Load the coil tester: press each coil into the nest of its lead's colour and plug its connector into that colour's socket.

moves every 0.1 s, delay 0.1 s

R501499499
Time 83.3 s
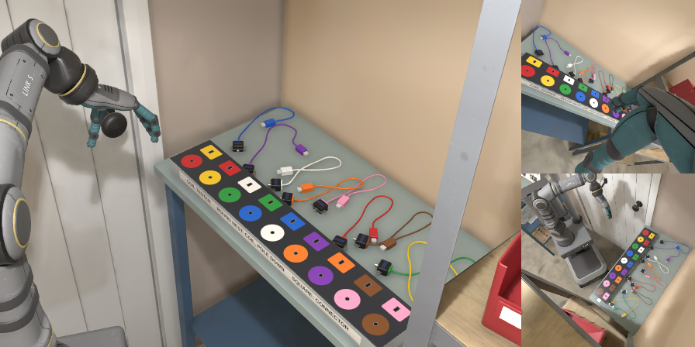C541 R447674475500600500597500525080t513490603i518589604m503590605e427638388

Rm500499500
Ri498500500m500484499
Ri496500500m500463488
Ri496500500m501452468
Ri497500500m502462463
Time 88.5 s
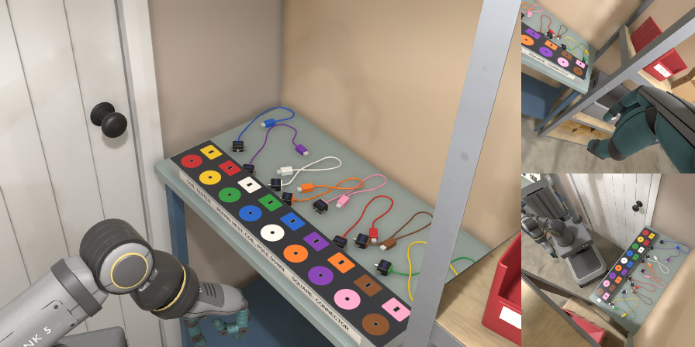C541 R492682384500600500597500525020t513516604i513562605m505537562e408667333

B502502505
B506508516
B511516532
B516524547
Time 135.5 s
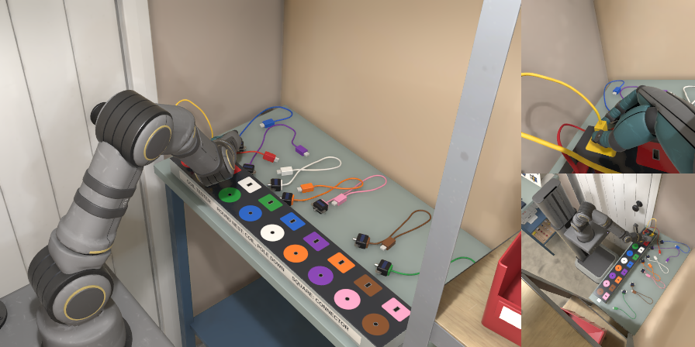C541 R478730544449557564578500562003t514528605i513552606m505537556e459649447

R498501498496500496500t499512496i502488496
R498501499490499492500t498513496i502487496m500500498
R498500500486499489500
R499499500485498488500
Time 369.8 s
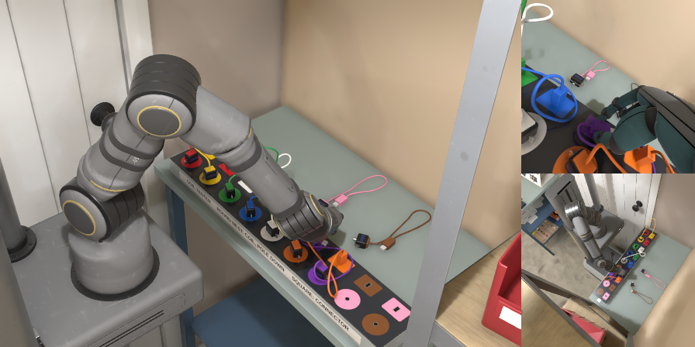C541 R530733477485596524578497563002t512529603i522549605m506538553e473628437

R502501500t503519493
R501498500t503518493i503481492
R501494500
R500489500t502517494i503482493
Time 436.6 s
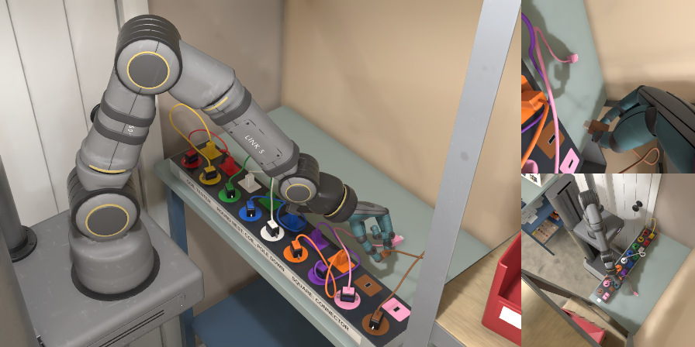C541 R556720456538580455581495559003t513528605i514550605m506538553e466624456

R488519492488497496500
R493517495
hold
R499505499
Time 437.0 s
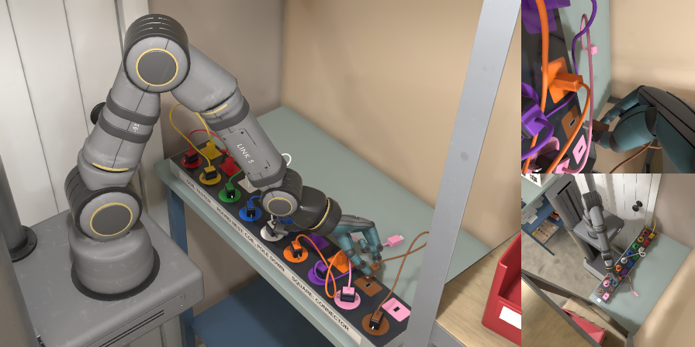C541 R552725453543572446579499562003t513528605i514550605m506538553e468625459

hold
hold
hold
R500504499503502496500
R500507497506503493500t502514495i501487495
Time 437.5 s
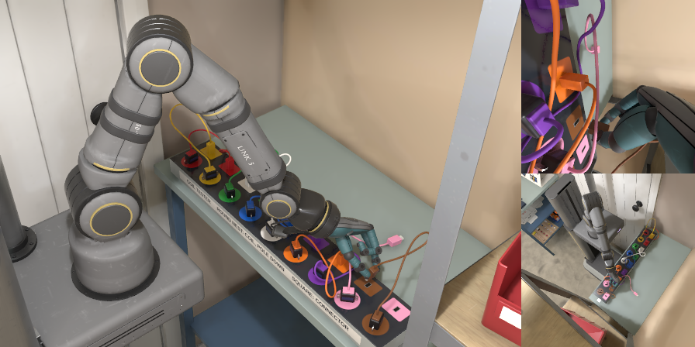C541 R552726452544572446579499562003t513528605i514550605m506538553e469625459

R500509497506503493500
R500509498504502495500t502513496i501488496
R500507499t500512496
R500506500501500499500t500511496
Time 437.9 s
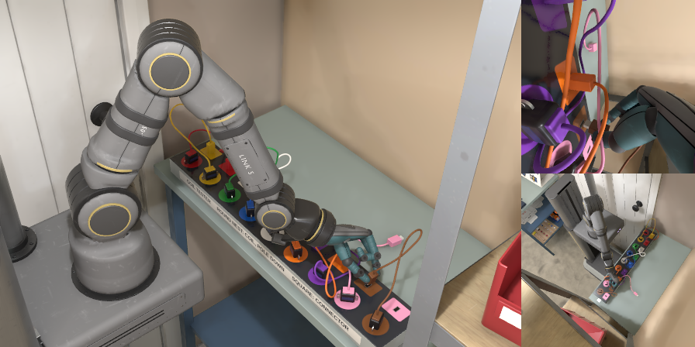C541 R552729452547572448580490559003t514528604i513551605m506537553e472627460

R501504501
R502502502t501511497
R503501502i502488496
R503501502
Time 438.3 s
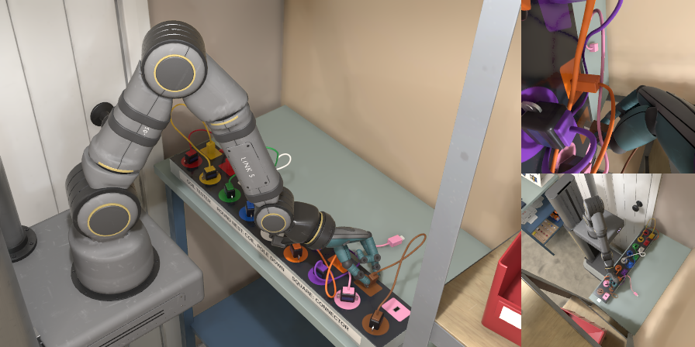C541 R552730452548572449580489559004t512528604i513551605m506537553e473628460

R501501501
R499501500501500501500
R498501500506503505500
R498500501512506509500
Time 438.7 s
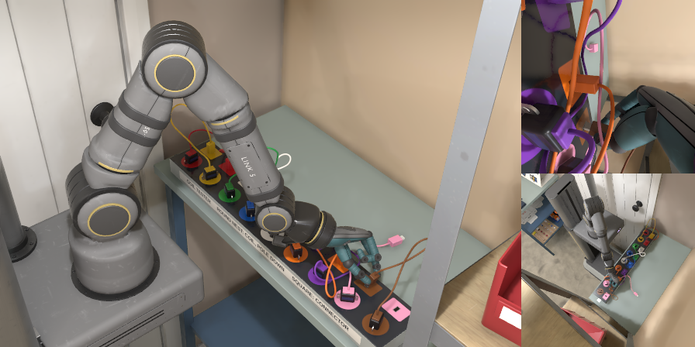C541 R552730452547572449580489559004t511527605i513550605m506537553e473628460

R499500502517508512500
R499500502519508514500
R500500501520507514500
R501499500520506513500
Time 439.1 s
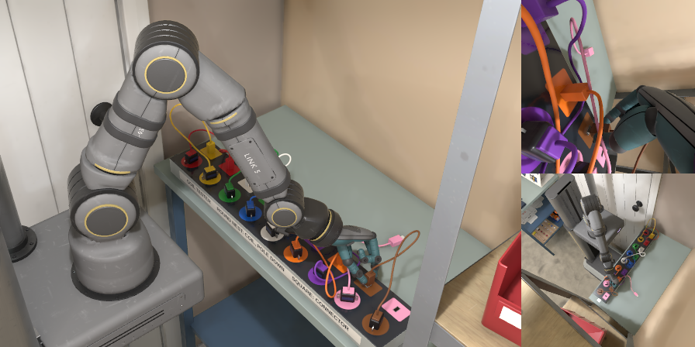C541 R551731453533586461586490550004t511527605i513550605m506537553e471626457

R502499499518504511500
R502499498514503509500
R501500498512502508500
R501500498510501507500
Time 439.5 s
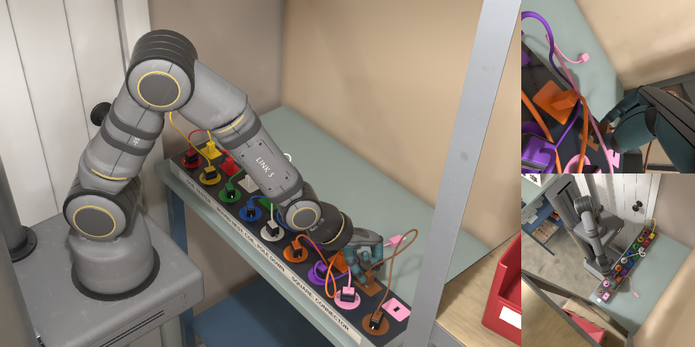C541 R551731453520595477589492544004t510527605i513550605m506537553e471626449

R501499499
R501500499504500502500
hold
hold
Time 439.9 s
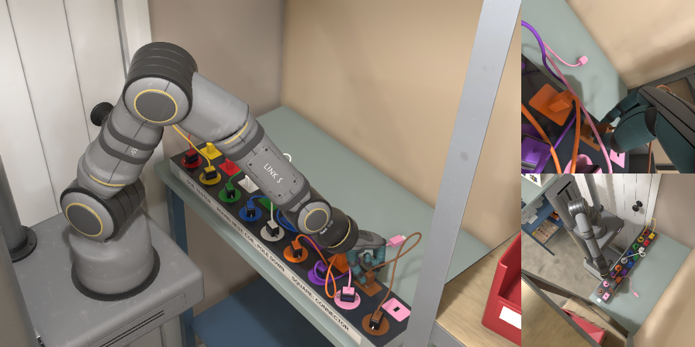C541 R551731453515598484590493543004t510528605i513550605m506537553e471627442

hold
hold
R500502500500499500500t504517494i503483494
R500504500501495500500t505522492i504478491
R499504500501494500500t505522491i504478490
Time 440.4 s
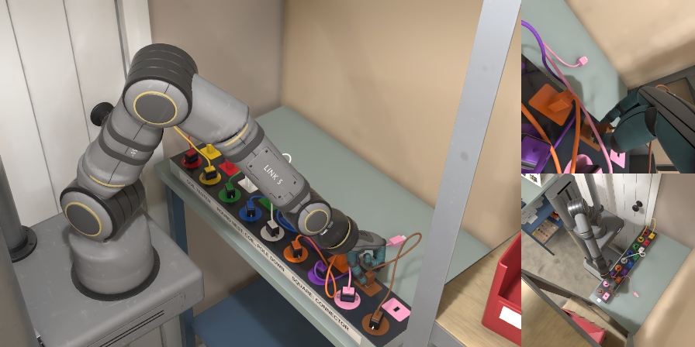C541 R551731453515598485590493544003t510528604i513550606m506537553e471627441

R500504499t505522491i504478490
hold
hold
R500503500
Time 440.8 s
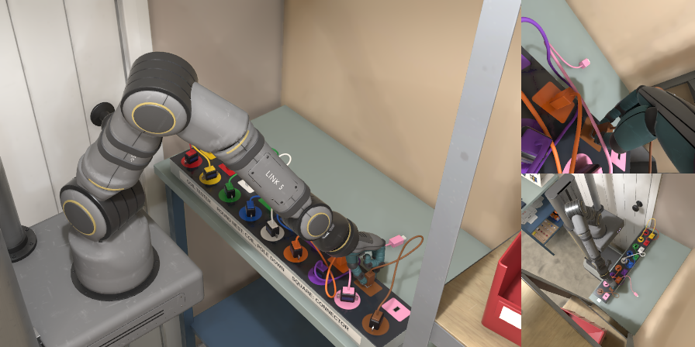C541 R551731453516598486587492548003t510528604i513550605m506537553e471627438

hold
hold
R499506500500500499500
R499508500500501498500
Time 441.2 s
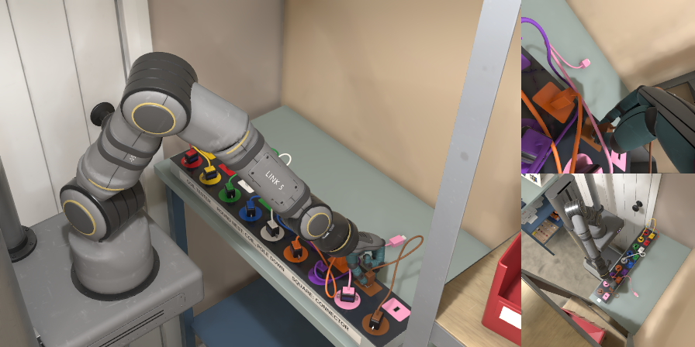C541 R551731453516598486587492548003t510528604i513550605m506537553e471628437

R499507499500501498500
hold
hold
hold
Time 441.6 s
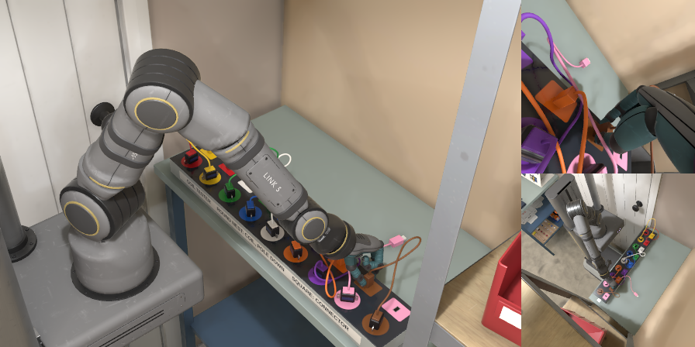C541 R551732453519597486587490547002t510528604i513550605m506537553e472627439

hold
R500505500t505523491i504477490
R500506500
hold
R500506500i504476489
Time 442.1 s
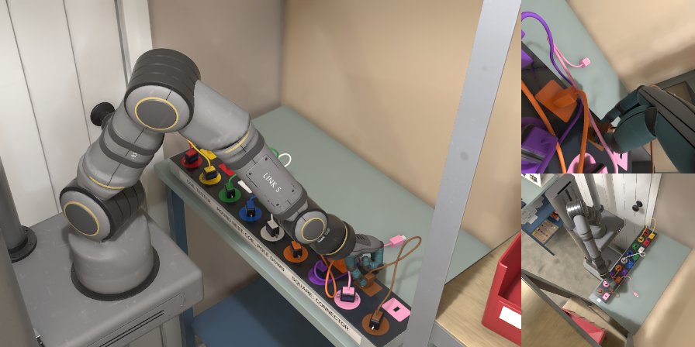C541 R551732453519597486588490547002t509529604i514550606m506537553e472628440

hold
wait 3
R500504500500500500500t507521492i504478490
R501503500t506511496i502489495m500499502
R501501500t505495500i500504499m499499506
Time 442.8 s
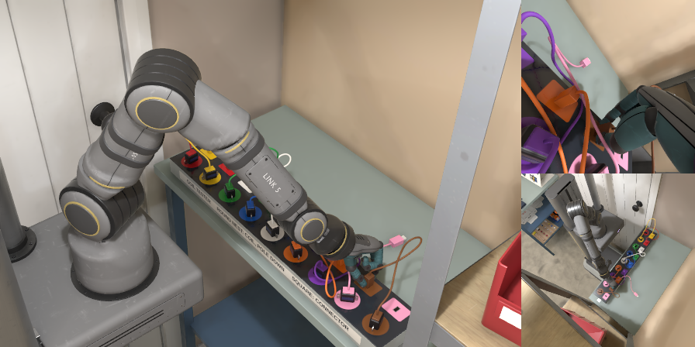C541 R551733453519597486587489547002t508529604i513550606m506537553e472628440

R501500500t504488501i499512500m499499508
Rt504487501i499513500m499500508
Rt502489500m500501506
Rt501495500i500504500
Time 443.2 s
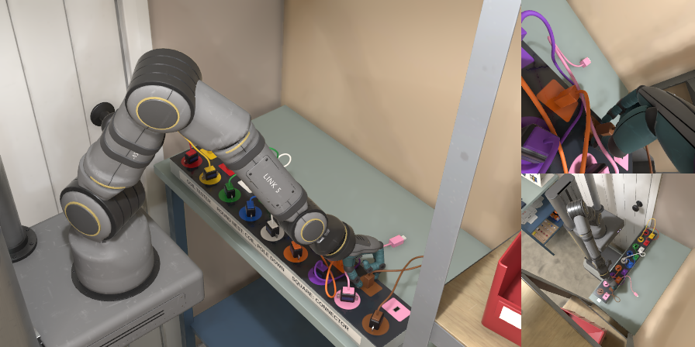C541 R551733453519597486587490547015t512520605i513559605m505536560e472628440

Rt500499500i500500501m500501503
Ri500499500
hold
hold
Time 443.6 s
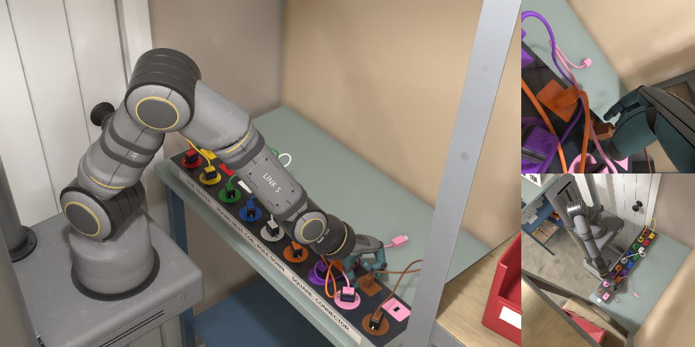C541 R551732453519597486587490547021t513516605i513563606m505537564e472627440

hold
R500488502
R499476504501501500500m501500500
R499466507504505500500m500500499
R501465509507510499500
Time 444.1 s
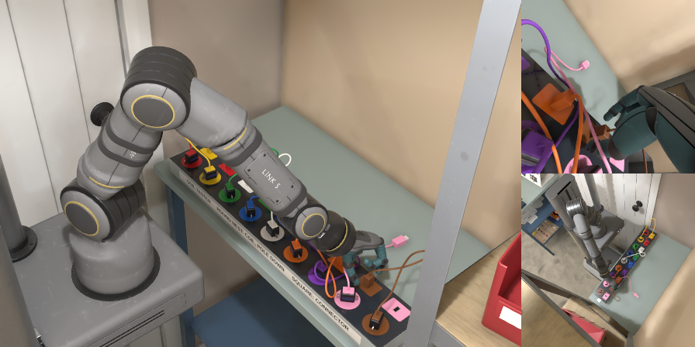C541 R551729453519597487588489547021t513516605i513562605m505537564e470626440

R503470510511515499500
R505478511513518498500m500500499
R507485512514519498500
R509490513515519498500
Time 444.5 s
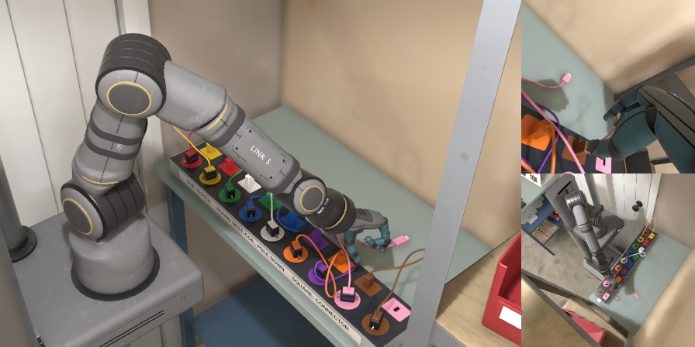C541 R551719457519598494593484533021t513516605i513562605m505537563e462623442

R510493514515519498500
R510495514515519498500
R509497515515519498500
R509500515515520498500
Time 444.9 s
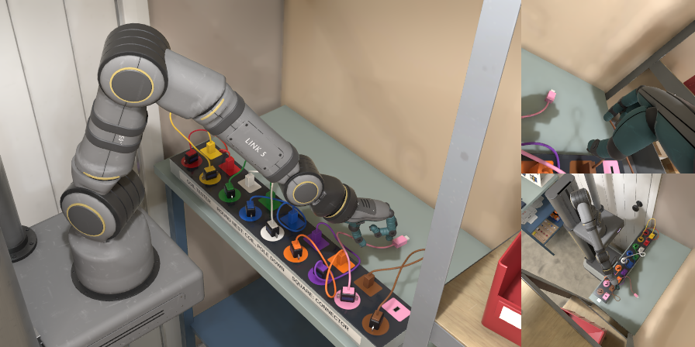C541 R554716462521598507597478508021t513516605i513562605m505537563e462623448

R509502515514520498500
R509503515514520498500
R509504515514519498500
R509505515515519498500
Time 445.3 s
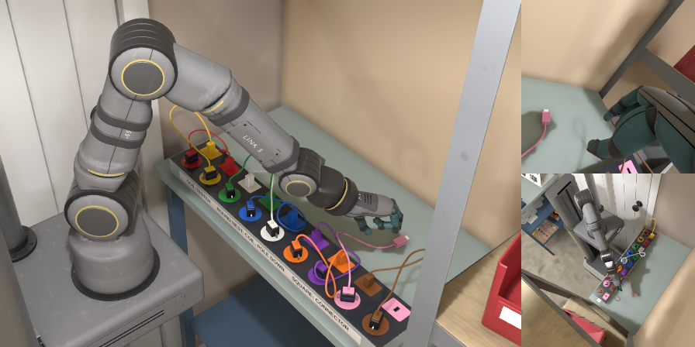C541 R557716467526595518596477483021t513516605i513562605m505537563e465623452

R508506516515519499500
R507508515515520499500
R506509515515520498500
R506511514515520498500
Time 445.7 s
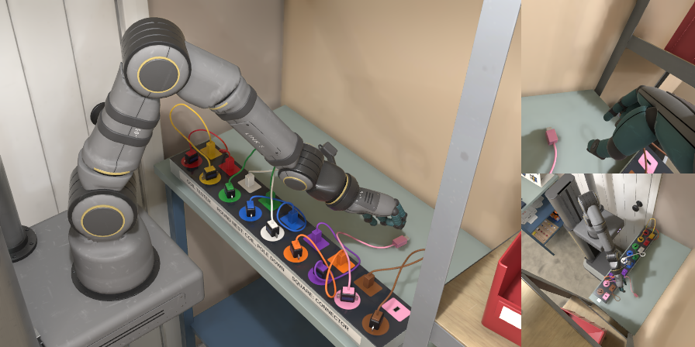C541 R560718473532591527589481459021t513516605i513562605m505537563e468625456

R504513513515519498500
R503514513515519498500
R502515511514519498500
R501517509514519498500
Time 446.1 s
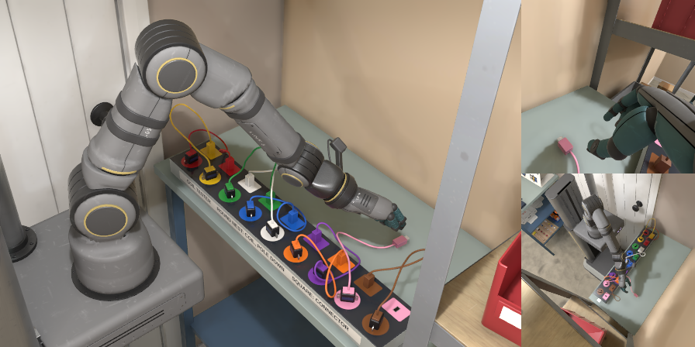C541 R562722477541584534577488437021t513516605i513562605m505537563e473628459

R499520508514519499500
R498523506514519499500
R498527505511514499500
R498529503507509499500
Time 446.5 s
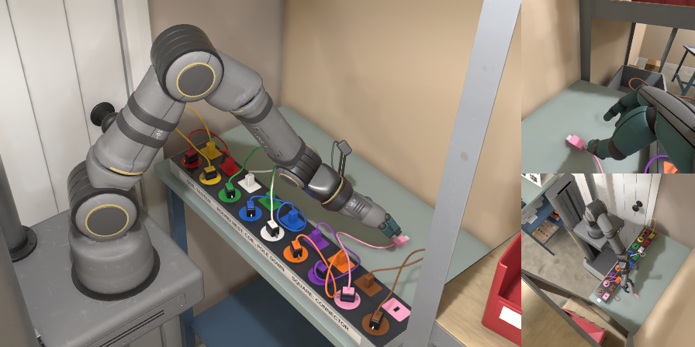C541 R562728480551578537561499421021t513516605i513562605m505537563e478631462

R499522502504504499500
hold
hold
hold
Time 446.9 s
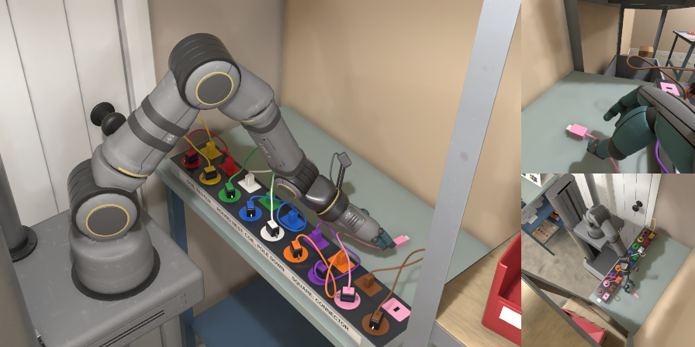C541 R562736481555575538554503416021t513516605i513562605m505537563e483636464

hold
hold
hold
hold
R501500499
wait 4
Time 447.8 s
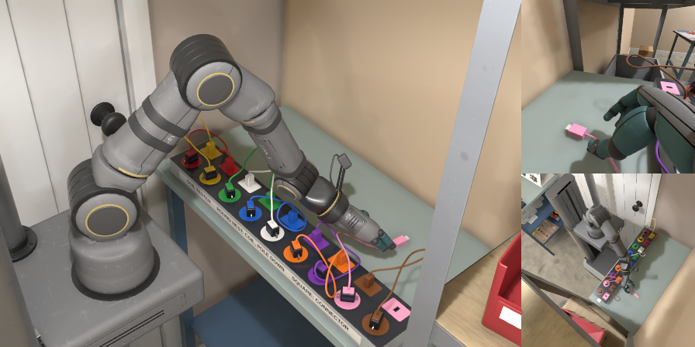C541 R562736481555574538554503416021t513516605i513562605m505537563e484636464

R506502503t500505500i500496500
R512504506t500506499i500495499m500500499
R518509510500499500500t500502500i500499500m500499500
R521513511500498500500t500503500i500498500
R519516510t500510498i501490498m500500498
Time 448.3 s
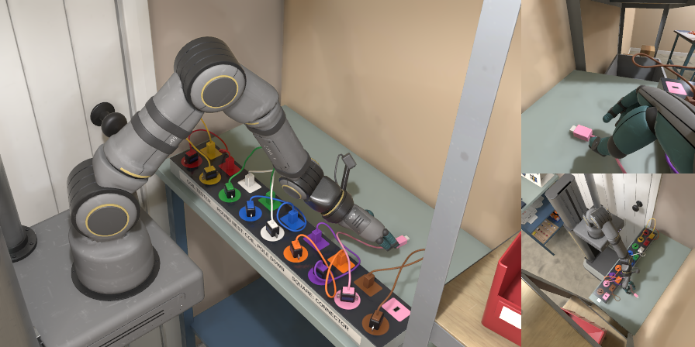C541 R565737483555575538554503416015t513520604i513559605m505537562e486638465

R514516507501498500500t500501500i500499500m500501500
R508513504t500509498i501492498m500500499
R503508502t500495501i500504501m500500501
R501504501500500500500m500500501
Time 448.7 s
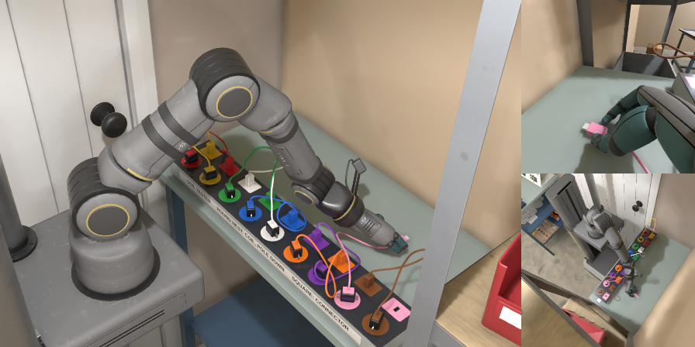C541 R570742485554574540556504417008t513525604i513555604m505537561e490643467

hold
Ri499502501
hold
hold
hold
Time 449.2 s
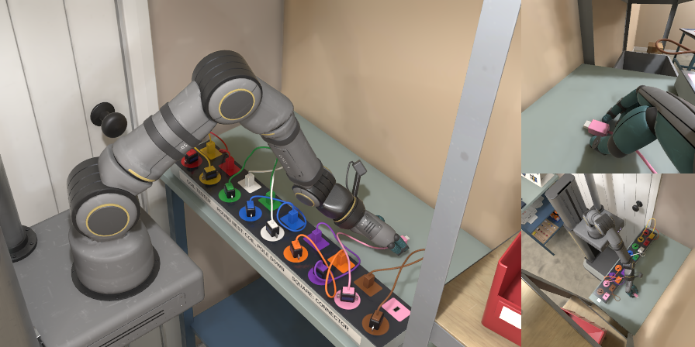C541 R570743486554574540556504417013t513521605i513557605m505537562e491644467

Rt500506500i500495500
hold
Ri500494500
R500501500t500505500i500494500
Rt500505500i501494500
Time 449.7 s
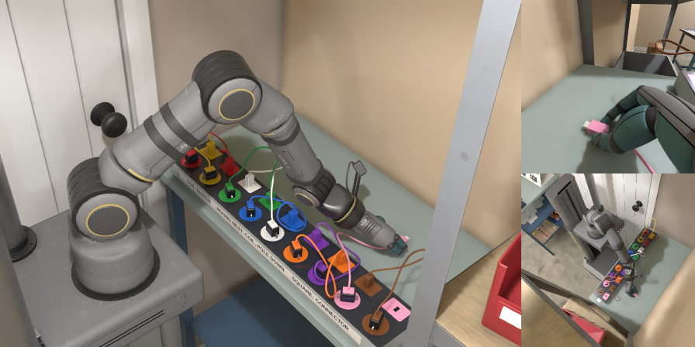C541 R570743486554574540556504417006t513526605i513553606m505537562e491644467

Rt500501499i500497499
Rt500505498i501493497m500500499
Rt501509497i501489496m500500497
Rt501511497
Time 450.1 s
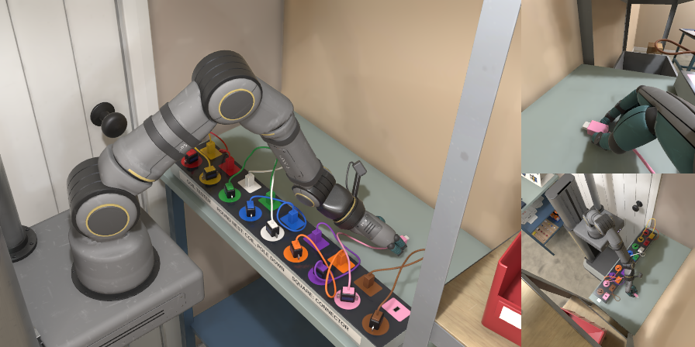C541 R570743485554574540556504417005t513526604i513551605m505537562e491644467

Rm500500497
Rm500500497
hold
Rm500500497
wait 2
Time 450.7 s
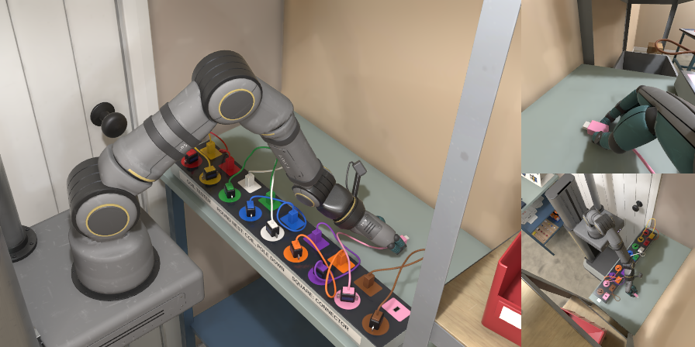C541 R570743486554574540556504417004t513527604i513550605m506537556e491644467

R500501501496500498500t500508498i501492498m500500498
R500502501493500496500t500506498i501494498m500500498
R500502501493500496500t500505498i501495498
Rt500504499
Ri501496499m500500501
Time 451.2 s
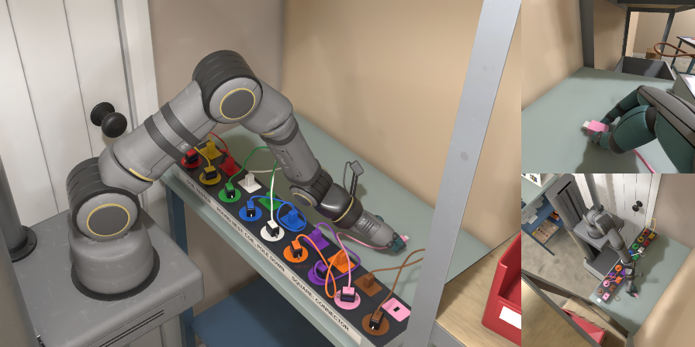C541 R570743486556575536556497417004t514527604i513551605m506537554e491645469

Rt498503499m500500502
Rm500500503
Ri500496499
Rt498502500
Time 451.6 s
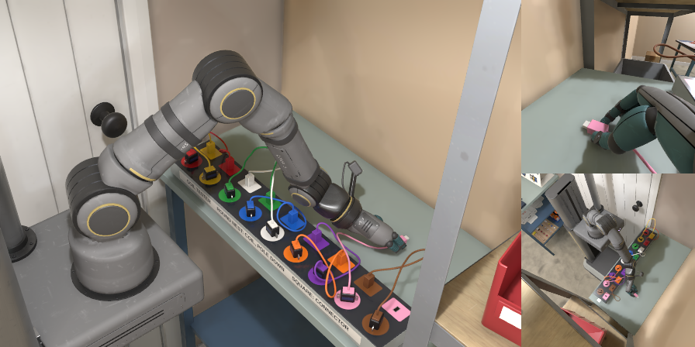C541 R570743486557575535556496417004t514527604i513552606m506537556e491645469

Rm500500501
Rt498506499i501492498
Rt499511497i502487496
Rt499515495i503485494m500500498
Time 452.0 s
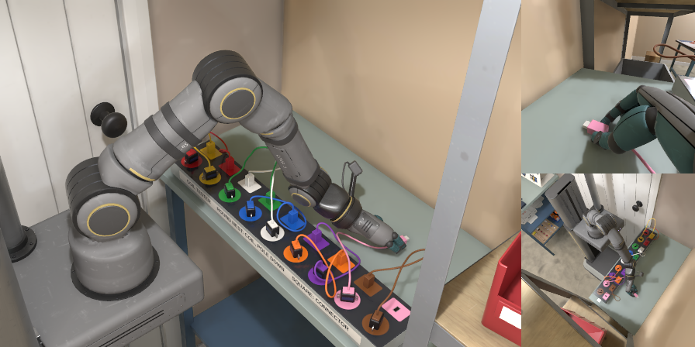C541 R570743486557575535556496417004t514527604i513551606m506537557e491645469

hold
Ri503485494
Rm500500498
Rm500500498
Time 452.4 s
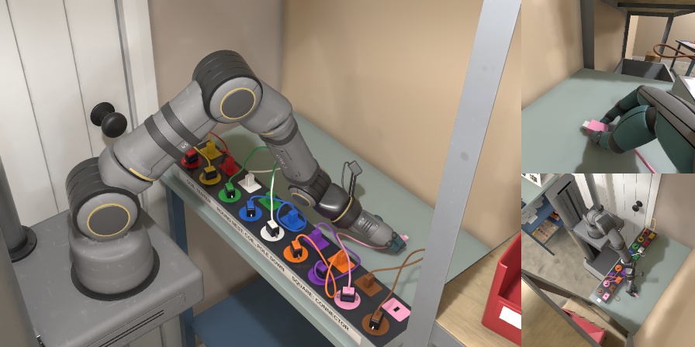C541 R570743486557575535556496417003t514527604i514550605m506537556e491645469

hold
R502500500
R502492500m500501499
R502481499498500500500
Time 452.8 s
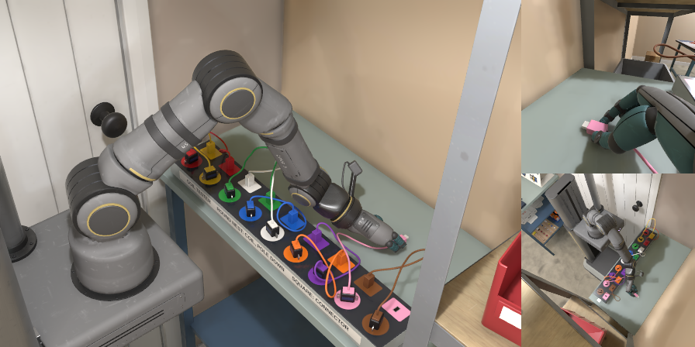C541 R570743486557575535556496417003t514527604i515550605m506537554e491645469

R501467498495497500500t500513496i500488496m500501499
R500459496491493501500t502508498i500492498
R501458495487489502500t503506498i500493498
R501462495484486503500m500499501
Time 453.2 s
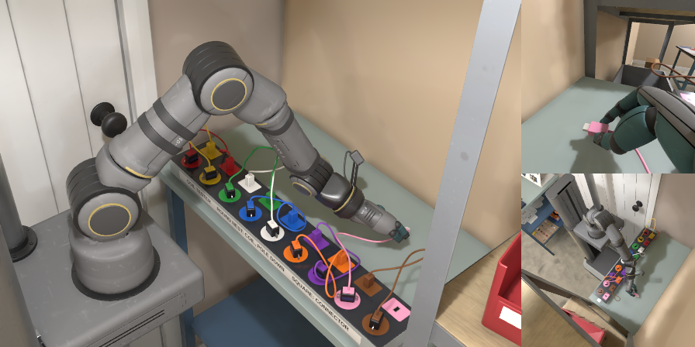C541 R570735485555576533559492419004t511528604i513551606m506538553e487640468

R501467494482485503500
R501470493482485503500
R501472492482485503500
R501472490482485504500
